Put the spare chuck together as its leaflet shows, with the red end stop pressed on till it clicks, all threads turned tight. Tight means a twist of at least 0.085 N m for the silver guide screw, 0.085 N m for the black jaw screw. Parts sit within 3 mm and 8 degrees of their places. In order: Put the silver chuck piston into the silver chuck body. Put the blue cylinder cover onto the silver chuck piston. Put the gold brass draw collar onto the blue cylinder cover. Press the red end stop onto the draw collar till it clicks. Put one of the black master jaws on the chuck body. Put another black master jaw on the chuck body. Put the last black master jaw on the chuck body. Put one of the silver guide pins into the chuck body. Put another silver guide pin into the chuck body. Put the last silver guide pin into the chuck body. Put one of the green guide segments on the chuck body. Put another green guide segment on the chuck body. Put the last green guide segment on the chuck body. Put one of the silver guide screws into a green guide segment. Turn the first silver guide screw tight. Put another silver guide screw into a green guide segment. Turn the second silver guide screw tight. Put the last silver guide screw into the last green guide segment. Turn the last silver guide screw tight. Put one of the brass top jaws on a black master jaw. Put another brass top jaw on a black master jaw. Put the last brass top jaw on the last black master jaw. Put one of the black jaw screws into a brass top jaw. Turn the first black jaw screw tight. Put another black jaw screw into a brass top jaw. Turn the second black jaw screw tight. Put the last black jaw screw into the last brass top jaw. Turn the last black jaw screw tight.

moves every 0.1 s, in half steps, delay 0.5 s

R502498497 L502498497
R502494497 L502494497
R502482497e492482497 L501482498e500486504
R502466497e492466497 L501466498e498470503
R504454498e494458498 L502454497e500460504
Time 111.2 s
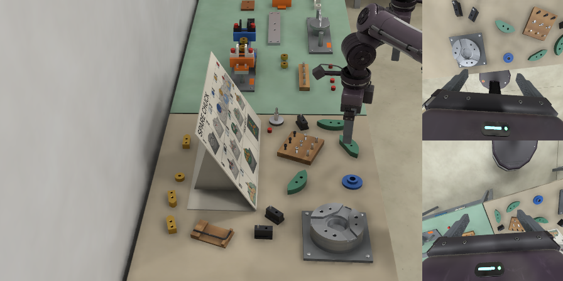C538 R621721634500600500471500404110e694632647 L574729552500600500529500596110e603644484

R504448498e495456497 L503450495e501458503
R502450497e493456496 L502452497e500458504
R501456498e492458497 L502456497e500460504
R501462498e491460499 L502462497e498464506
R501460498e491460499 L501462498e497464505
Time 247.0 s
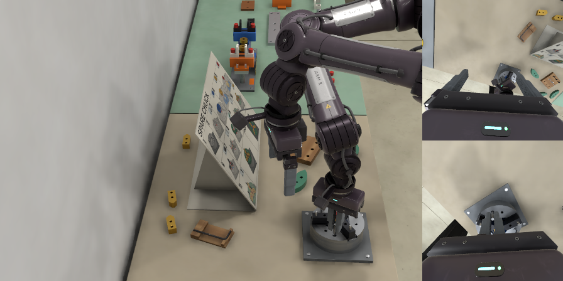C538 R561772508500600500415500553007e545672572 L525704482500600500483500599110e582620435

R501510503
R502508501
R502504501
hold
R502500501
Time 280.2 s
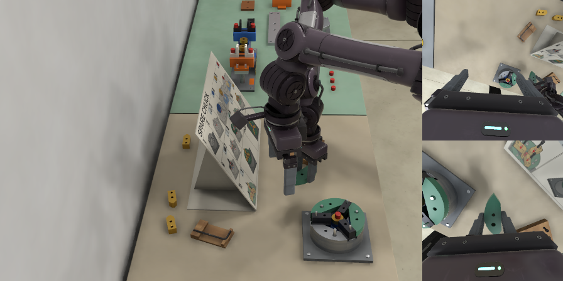C538 R550773556500600500448500585037e559667620 L525704482500600500483500599110e581620435

R520484409500564500500e468486401
R519492410500564500500e478494401
R520500420500556500500e487498413
R517506433500548500500e492496426
R510516454499534502500e498504447
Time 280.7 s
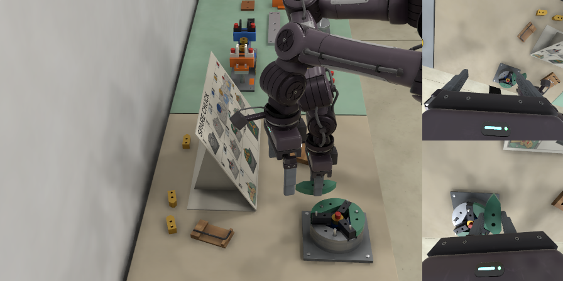C538 R554764532500600500507500600037e549668600 L525704482500600500483500599110e581620435

R507522474499520502500e502514468
R505520489498510499500
R503514499
hold
hold
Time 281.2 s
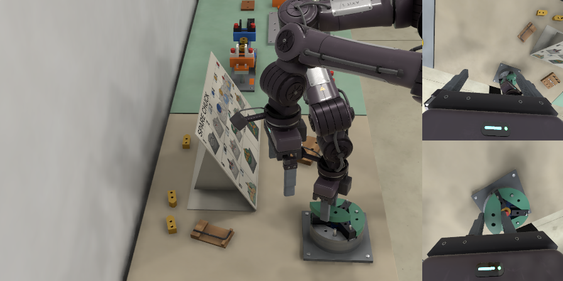C538 R558766512500600501553499585037e545667577 L525704482500600500483500599110e581620435

R502496501
hold
hold
hold
R501498503
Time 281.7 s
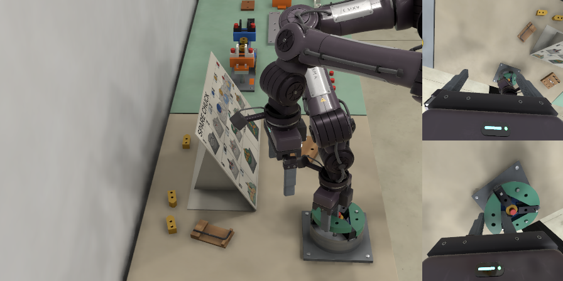C538 R558770511500600500557500582037e545670576 L525704482500600500483500599110e582620435

R502498504
hold
hold
hold
hold
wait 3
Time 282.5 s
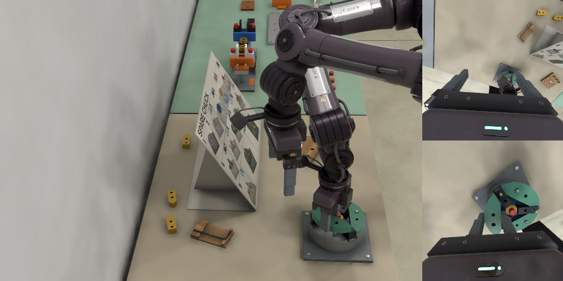C538 R558770511500600500557500582037e545670576 L525704482500600500483500599110e582620435

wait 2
R499498502501502503500
hold
R501502503
R502504501
R502504501
R502502501
R502500501
R503500499
R503504499
R502506501
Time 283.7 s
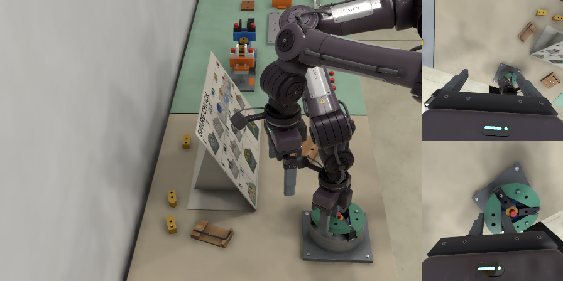C538 R557771511499600500558500582037e545671576 L525704482500600500483500599110e582620435

R502506501
R502504501
R502504501
R503504502
R503506502
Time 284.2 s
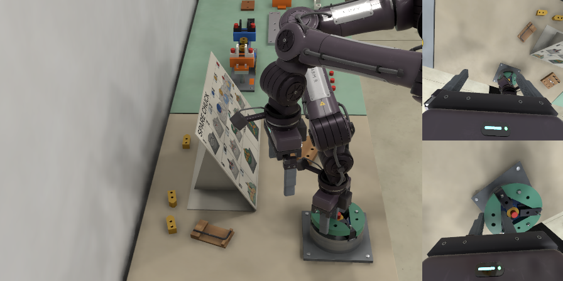C538 R557773511499600501558500582037e545672575 L525704482500600500483500599110e582620435

R502506501
R502504501
R503502502
hold
R502498501
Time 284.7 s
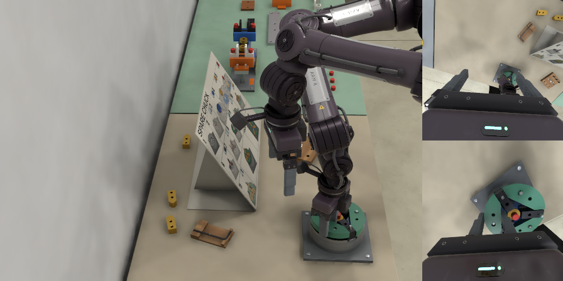C538 R557775511499600501558500582037e546673575 L525704482500600500483500599110e582620435

hold
hold
hold
R502500501500500500510
R502500501500500500504
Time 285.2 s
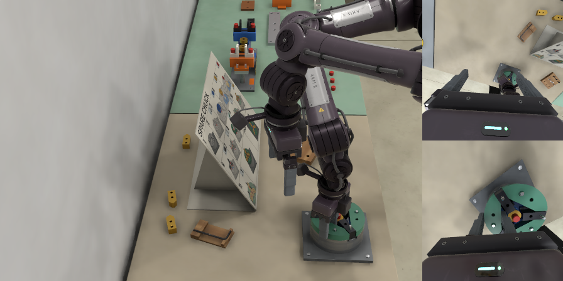C538 R557777511499600500558500582037e546674575 L525704482500600500483500599110e582620435

hold
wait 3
R503496502
R503490502
R502480501
R503470499
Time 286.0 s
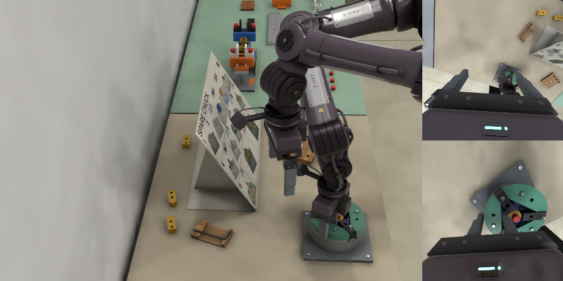C538 R557777511500600500558500582041e546674575 L525704482500600500483500599110e581620435

R502462504500498500500
R501458513500494500500
R501464529500488500483
R500476552500480500500e499472547
R500490574500470500500e503474566
R499500594500460500500e511478583
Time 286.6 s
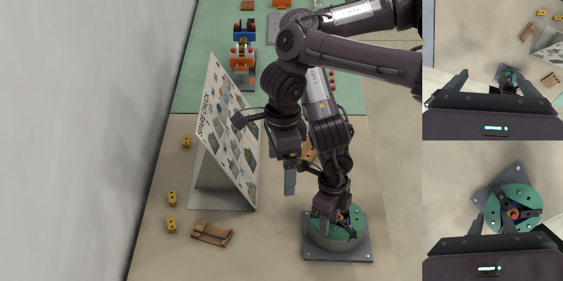C538 R558772511500600500557500582041e545671577 L525704482500600500483500599110e581620435

R498506603500456500500e518478595
R499510606500454500500
R499510606500454500500
R500508607500454500500
R500508604500454500500e560498603
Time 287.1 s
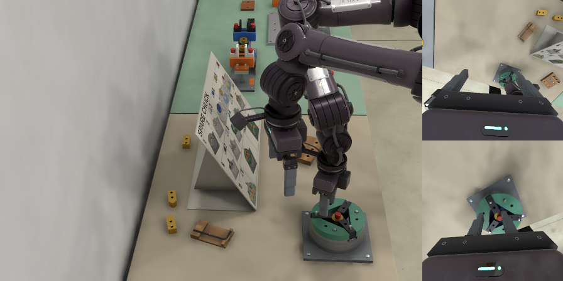C538 R557766525499600500540500592027e546664592 L525704482500600500483500599110e581620435

R500508604502454501500e572508598
R499508606502454501500e585510594
R500510604500454500500e592508583
R500510604501454498500e593506574
R498508603502454501500
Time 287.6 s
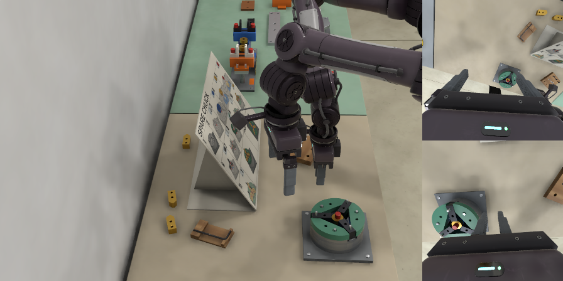C538 R557768555500600499496501600024e559660621 L525704482500600500483500599110e581620435

R500508604502454501500
R499508606502454501500
R499510602502454501500
R501512595501456498500
R500516581501464498500
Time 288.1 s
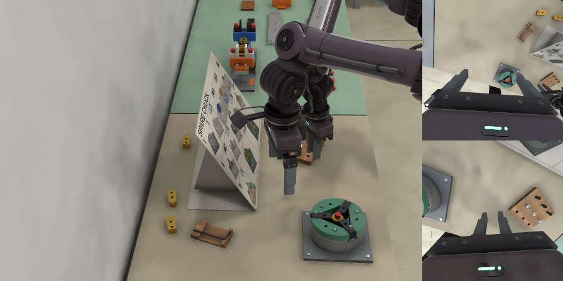C538 R557771584500600500454500589024e586662643 L525704483500600500483500599110e581620435

R498520558502474501500
R501520536502482501500
R502516515
R502510504500498500500
R503504499
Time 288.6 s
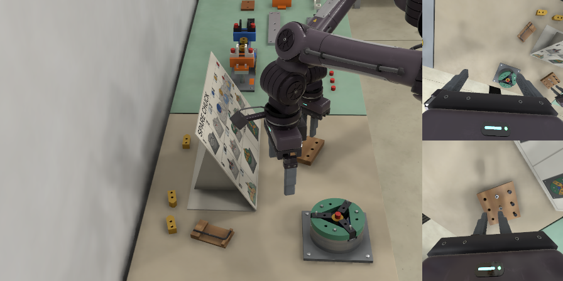C538 R557775613500600500422500562024e605661650 L525704482500600500483500599110e581620435

hold
hold
hold
hold
R502498497
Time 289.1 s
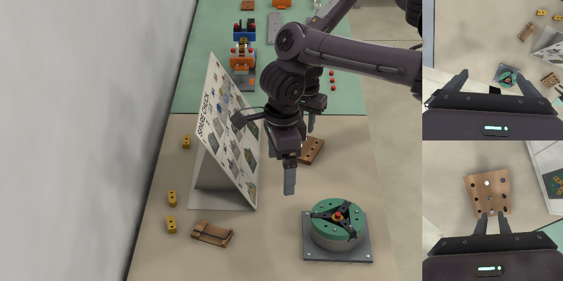C538 R557779620500600500415500553024e605661650 L525704482500600500483500599110e581620435

R502496494
hold
R501498498
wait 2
R504504500
R504510500
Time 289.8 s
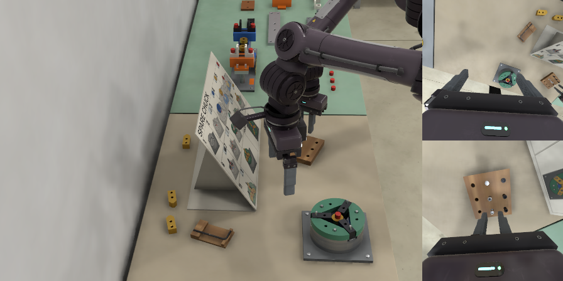C538 R557779619500600500415500553024e605661650 L525704482500600500483500599110e581620435

R504518500
R504524500
R504520500
R503512499
hold
hold
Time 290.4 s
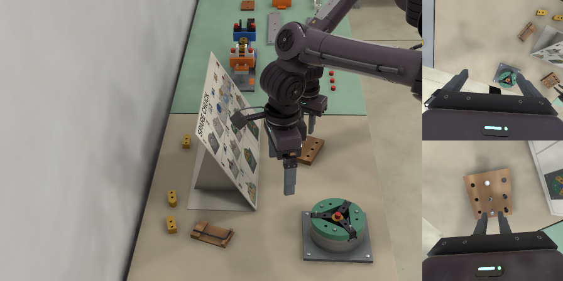C538 R557781620500600500415500553024e604661650 L525704482500600500483500599110e581620435

R503498499500500500476
hold
hold
hold
hold
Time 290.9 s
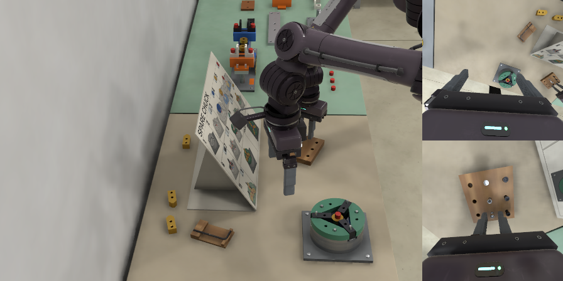C538 R557785620500600500415500553024e601662649 L525704482500600500483500599110e581620435

R502498497
hold
hold
R503498499
hold
hold
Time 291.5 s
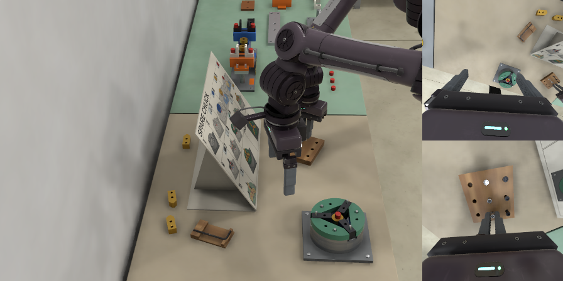C538 R557786620500600500415500553009e601662649 L525704482500600500483500599110e581620435

R503492499
R503484499
R501474498
R502464497
R504456486500494500500
R506456473500488500500
R505462451502480501500
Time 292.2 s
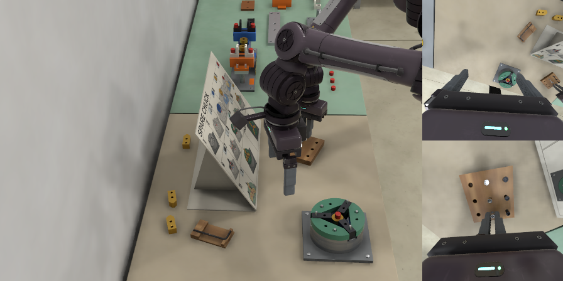C538 R557784620500600500415500553009e602662649 L525704482500600500483500599110e581620435

R505470432500472500500
R507476414500464500500
R508480403500460500500
R510482399500458500500
R510482399500458500500
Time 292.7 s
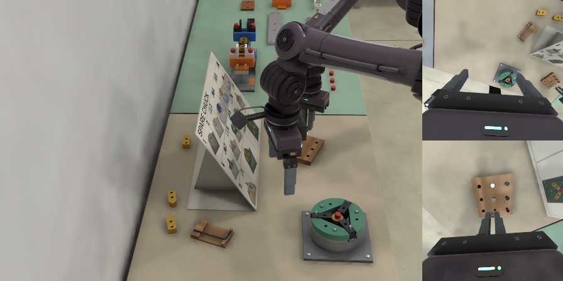C538 R558774616500600500412500548009e607661650 L525704482500600500483500599110e581620435

R511482400500458500500
R512482399500456500500
R511480398500456500500
R510482399498458499500
R510482399498458499500
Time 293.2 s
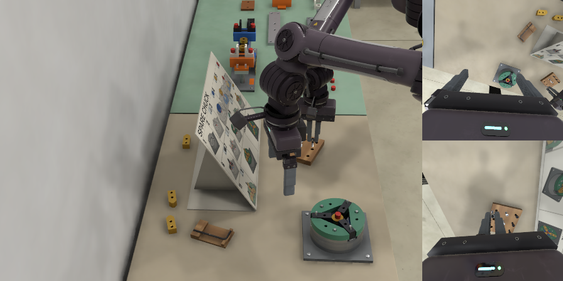C538 R559768588499600500400499509009e589662645 L525704482500600500483500599110e581620435

R510482399500458500500
R510482399500458500500e426500396
R510484402500460500500e435486394
R509492415500464500500e449478401
R508504432500470500500
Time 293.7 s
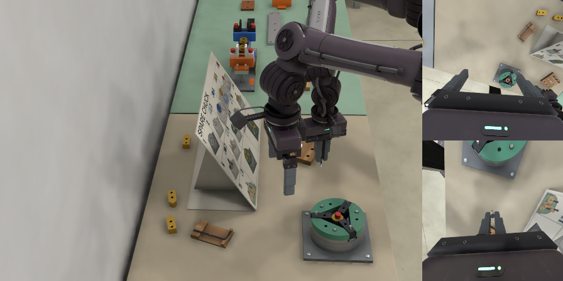C538 R560763560500600500406500467009e565665628 L525704482500600500483500599110e581620435

R506516457500480500500
R503522476499490502500
R504520490497496501500
R503514499
R501508503500500500500
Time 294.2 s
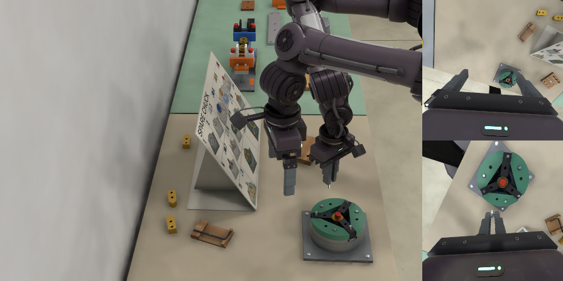C538 R562761535500600501423500436009e549663601 L525704482500600500483500599110e581620435

hold
hold
hold
hold
hold
